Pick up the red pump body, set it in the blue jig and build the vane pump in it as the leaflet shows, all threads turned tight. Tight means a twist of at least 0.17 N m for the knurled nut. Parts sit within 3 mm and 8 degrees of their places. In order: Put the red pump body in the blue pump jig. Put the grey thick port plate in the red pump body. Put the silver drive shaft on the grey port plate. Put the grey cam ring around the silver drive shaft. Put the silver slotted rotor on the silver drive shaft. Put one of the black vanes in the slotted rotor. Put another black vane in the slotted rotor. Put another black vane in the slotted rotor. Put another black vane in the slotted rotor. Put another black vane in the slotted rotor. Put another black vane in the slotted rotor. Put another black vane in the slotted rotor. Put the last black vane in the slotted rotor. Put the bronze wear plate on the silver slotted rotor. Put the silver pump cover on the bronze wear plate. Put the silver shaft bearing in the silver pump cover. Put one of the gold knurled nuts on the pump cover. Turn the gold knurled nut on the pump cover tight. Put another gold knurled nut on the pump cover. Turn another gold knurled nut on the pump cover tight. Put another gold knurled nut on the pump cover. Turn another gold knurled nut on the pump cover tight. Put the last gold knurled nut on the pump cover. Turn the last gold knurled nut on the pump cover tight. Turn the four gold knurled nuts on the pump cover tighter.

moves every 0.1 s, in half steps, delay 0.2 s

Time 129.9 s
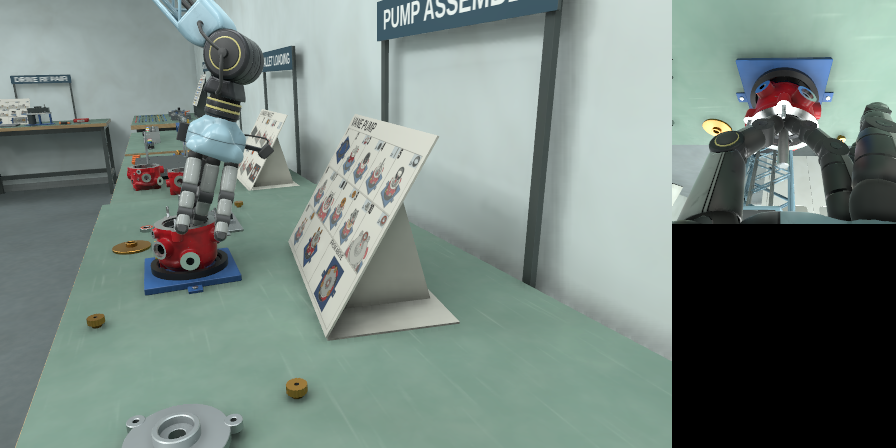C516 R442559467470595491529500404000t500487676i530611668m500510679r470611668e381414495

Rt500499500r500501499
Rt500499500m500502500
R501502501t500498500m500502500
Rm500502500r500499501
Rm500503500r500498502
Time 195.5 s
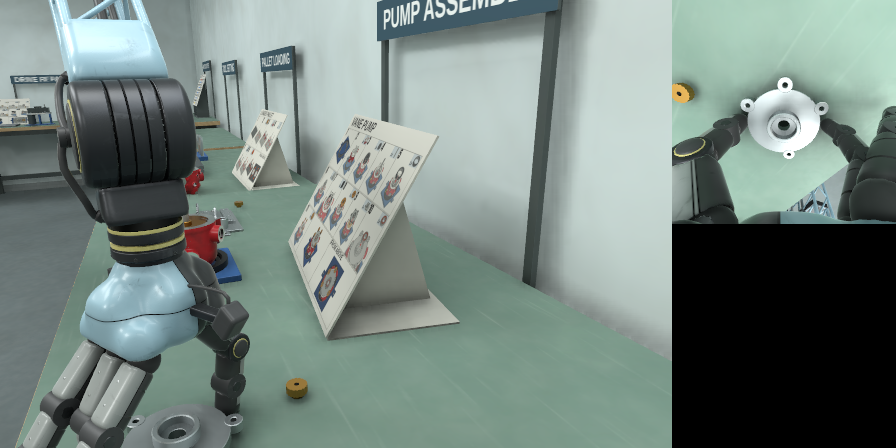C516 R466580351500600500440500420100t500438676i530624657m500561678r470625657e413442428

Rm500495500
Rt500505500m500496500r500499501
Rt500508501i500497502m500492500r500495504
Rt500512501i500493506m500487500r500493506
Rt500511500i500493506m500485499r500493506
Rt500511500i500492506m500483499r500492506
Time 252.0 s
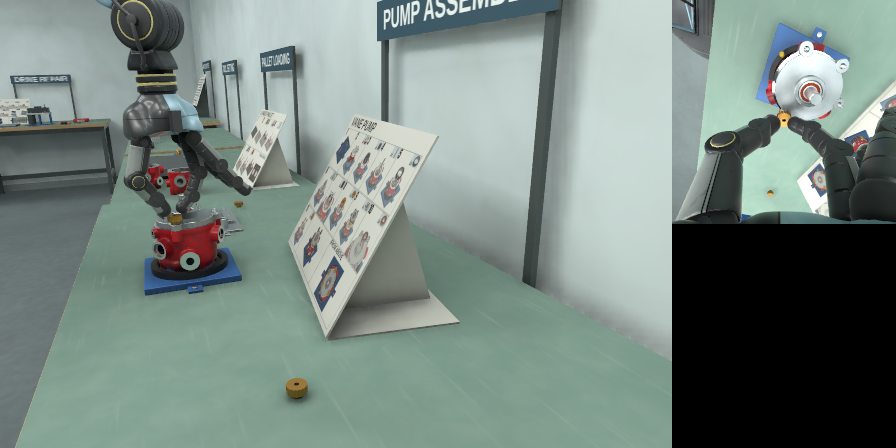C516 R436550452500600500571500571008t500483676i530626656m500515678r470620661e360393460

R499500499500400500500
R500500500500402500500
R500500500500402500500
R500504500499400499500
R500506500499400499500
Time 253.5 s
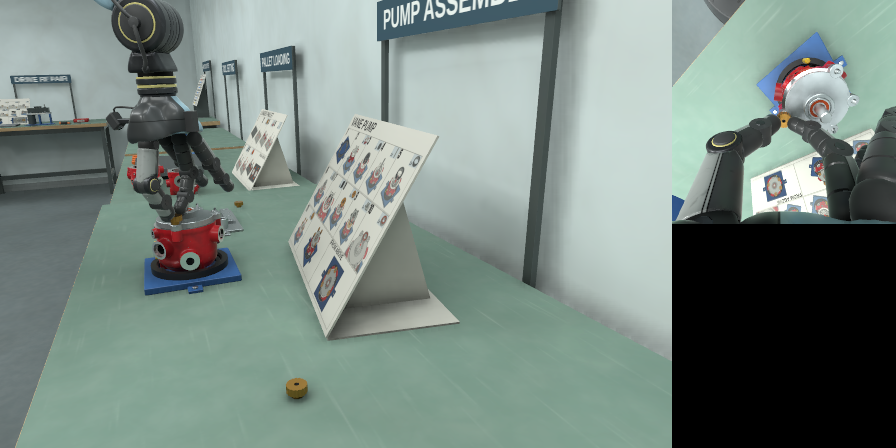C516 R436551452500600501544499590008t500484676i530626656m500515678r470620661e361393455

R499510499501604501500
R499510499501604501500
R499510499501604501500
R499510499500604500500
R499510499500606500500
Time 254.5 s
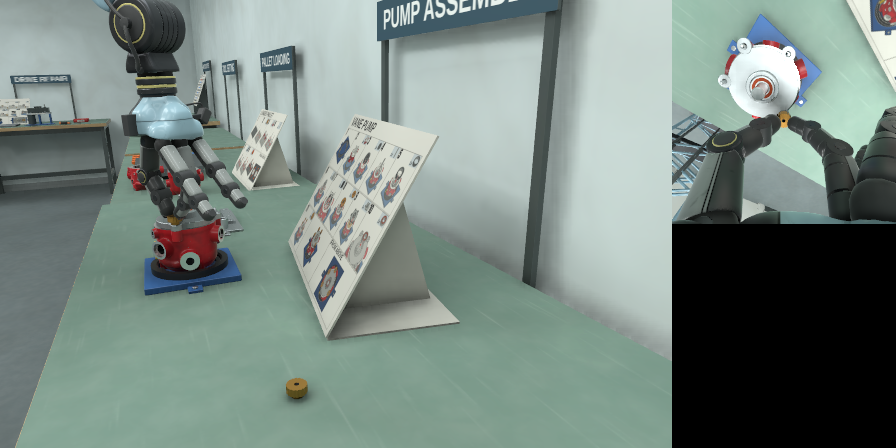C516 R436551452500600500577500437008t500484676i530626656m500515678r470620661e361395472

R499510501499606501500
R499508501501608501500t500499498
R499506501501608501500t500499500m500498501
R499506501501606501500t500500501m500498502
R499506501500606500500
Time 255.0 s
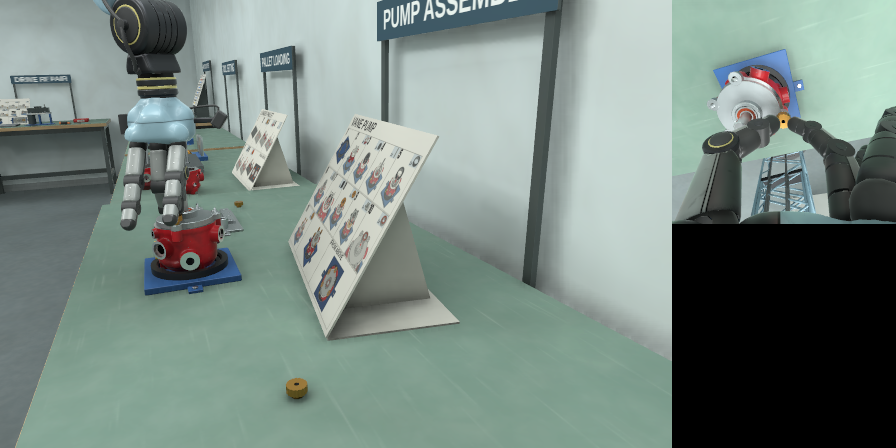C516 R436551452500600500496500400009t500482674i530626656m500515677r470620661e362398484

R499506501500608500500t500503502m500501501
R498508504500608500500t500504502m500502501
R500508503501606499500t500505502m500503501
R500508503501606499500t500505501m500503501e510540569
R499508501501592501500
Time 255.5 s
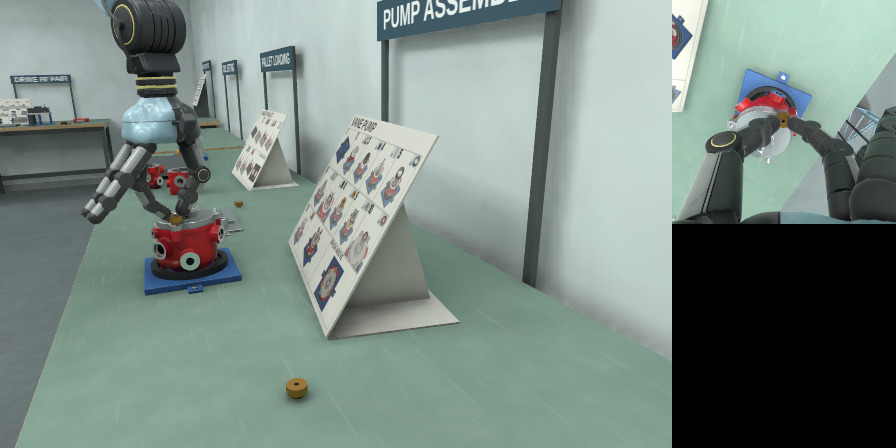C516 R436551452500600500418500443008t500483677i530626656m500515678r470620661e363404498

R499510501500554503500t500502499m500501501
hold
R497508500500504500500
hold
R497508500500498500500
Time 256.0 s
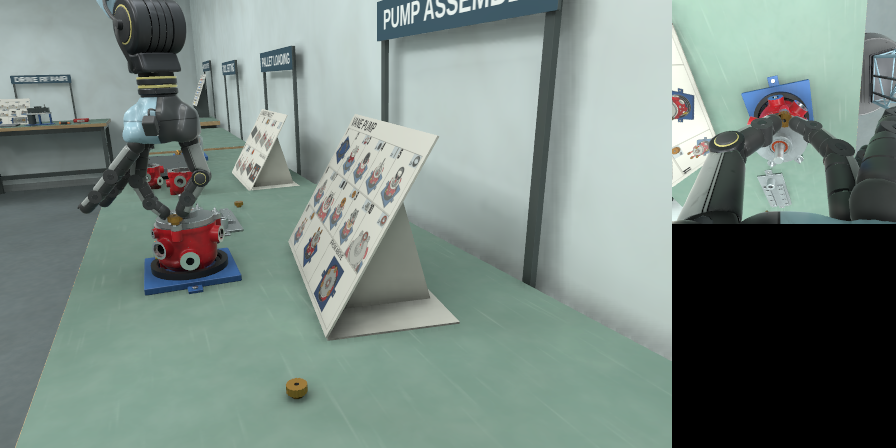C516 R436551452500600500400500490008t500485677i530626656m500517679r470620661e365410509

R497504500500466500500
R497496500499426501500
R499494499499400501500
R500496500499394501500t500497498m500496498
R500498500500396500500t500495498m500497499
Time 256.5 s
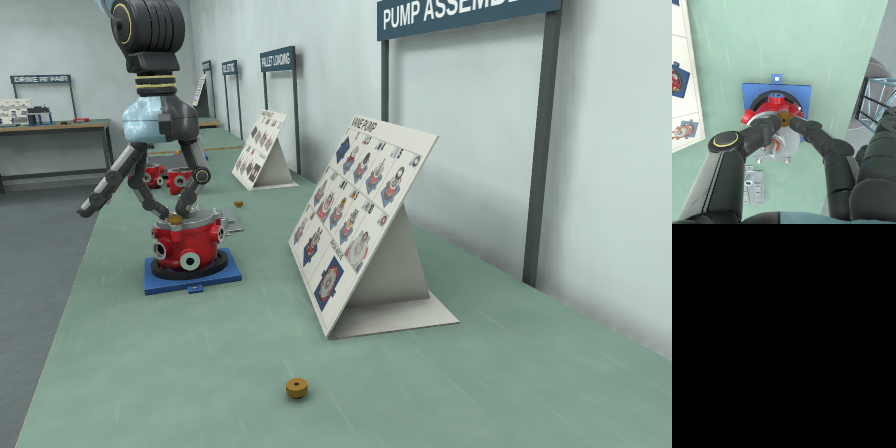C516 R436550452500600500409500458009t500485677i530626656m500517679r470620661e364407505

R500498500500396500500t500493497m500498499
R500498500500396500500t500498500
R500500500500396500500t500501501
R500500500500396500500
R500500500499396499500i500502498
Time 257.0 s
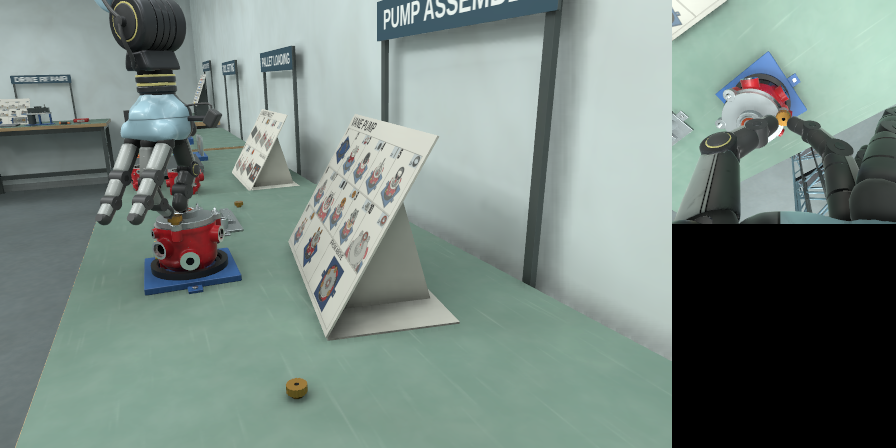C516 R436550452500600500480500402010t500480675i530626656m500514678r470620661e362399489

R500498500499396499500t500502500
R500500500499398501500t500501500
R500500500499398501500
R500500500500396500500e499494466
R500498500500396500500
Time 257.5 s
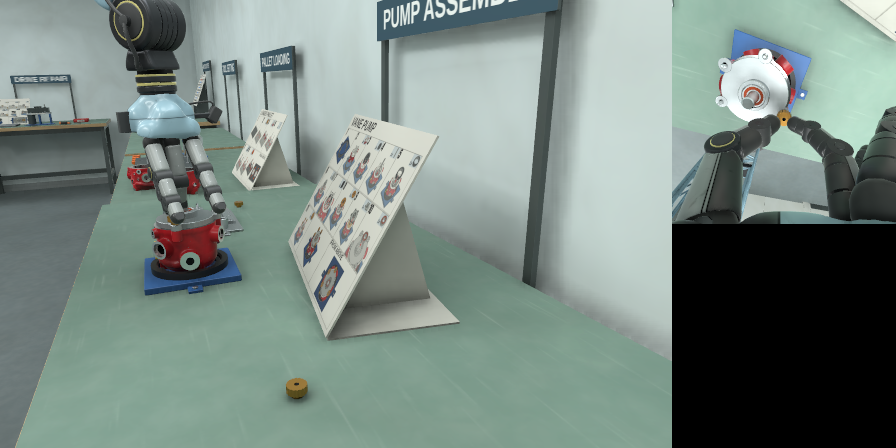C516 R436550452500600500566500425008t500483676i530626656m500514678r470620661e361395476

R500500500500400500500
R500500500500400500500
R499500499500400500500
R500500500500400500500
R500500500499402501500
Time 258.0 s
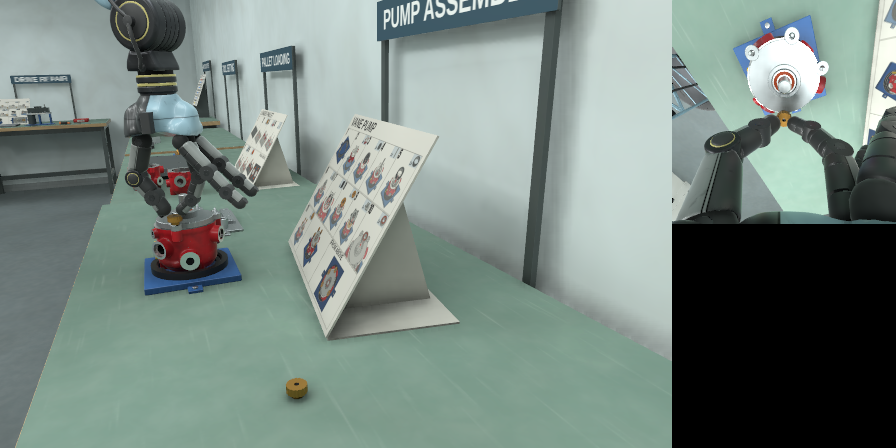C516 R436550452500600500600500506008t500483676i530626656m500515678r470620661e361394468

R500500500499402501500
R500500500500400500500
R500500500500400500500
R499500499500400500500
R499500501500400500500
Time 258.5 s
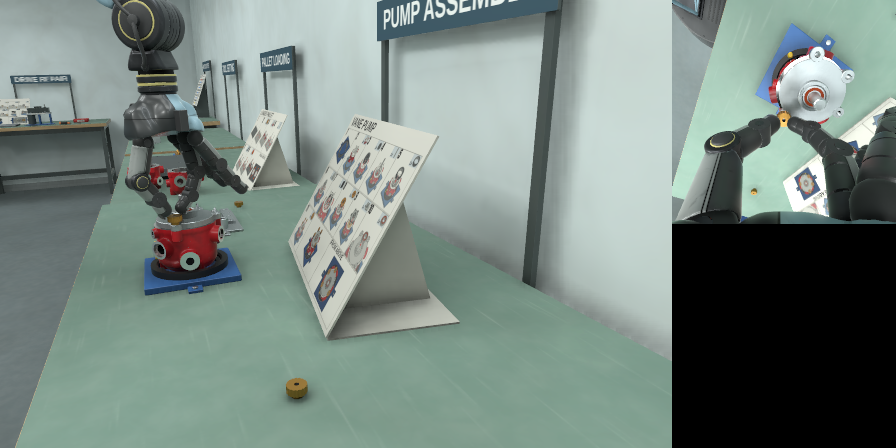C516 R436550452500600500559500581008t500483676i530626656m500515678r470620661e361393459

R500500500500400500500
R500500500500402500500
R500504500500402500500
R499506499499400499500
R500508500499442499500
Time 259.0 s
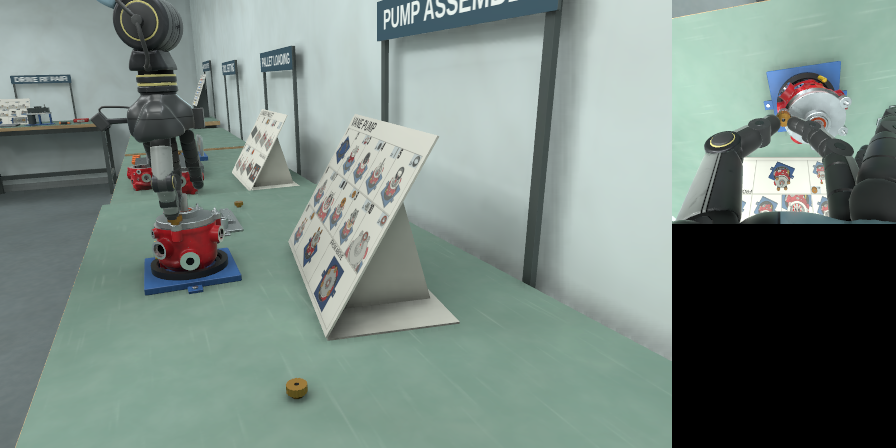C516 R436550452500600500475500597008t500483676i530626656m500515678r470620661e361393452

R500508500500518500500
R500510500501578501500
R500508500501600501500t500501501m500500501e506504537
R500508500500604500500
R500508500500604500500m500500502
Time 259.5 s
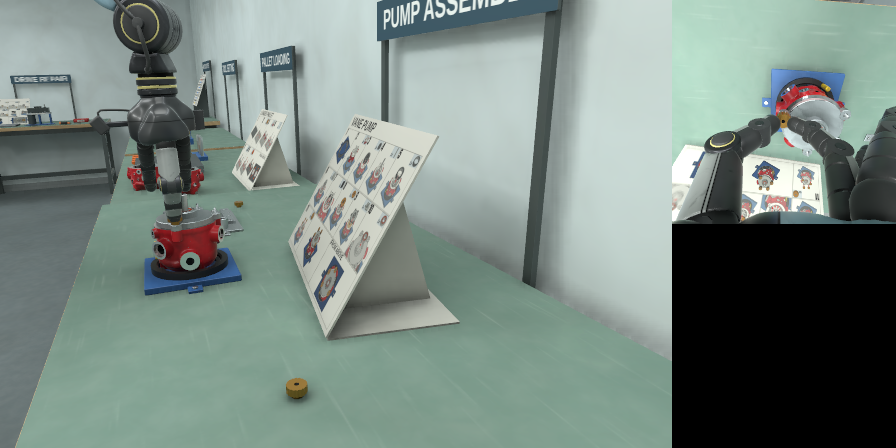C516 R436551452500600500472500596008t500483676i530626656m500515677r470620661e361393450

R500508500500604500500t500501501
R500510500500604500500
R500510500500604500500
R499510499500604500500
R499510499501604501500t500499498m500500499
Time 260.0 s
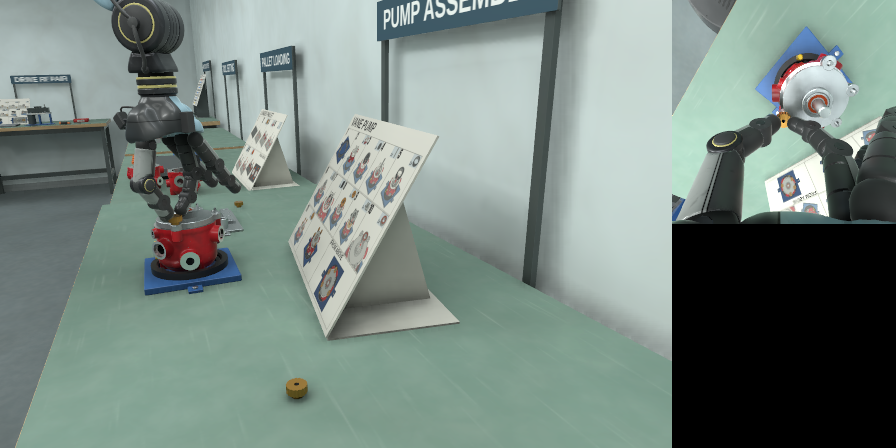C516 R436551452500600500557500582008t500484677i530626656m500515679r470620661e361393458

R499510499501602501500
R499510499500602500500t500498497m500499498
R499508499500604500500t500498498
R499506499500608500500t500498499m500498500
R499506499501608501500t500499502m500497502e506510548
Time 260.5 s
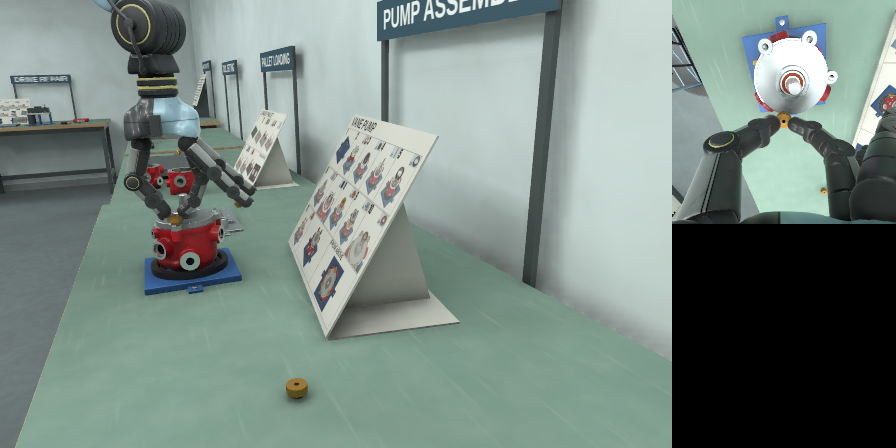C516 R436551452500600500600500508009t500483674i530626656m500515677r470620661e362394466

R497506500501608501500
R497506500500608500500
R496508498500608500500t500502501m500500501
R496508498501606501500t500504501
R496508501501606501500t500506501m500502501
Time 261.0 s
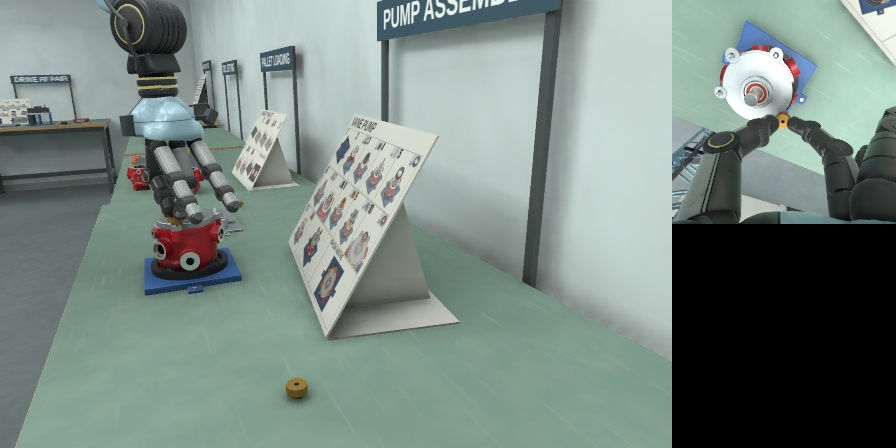C516 R436551452501600500566499425009t500481676i530626656m500514678r470620661e362396476

R496508501501608501500t500507501
R497508500501608501500t500507499
R501508499500608500500m500498499
R501508499500608500500e509532567
R501510499500608500500
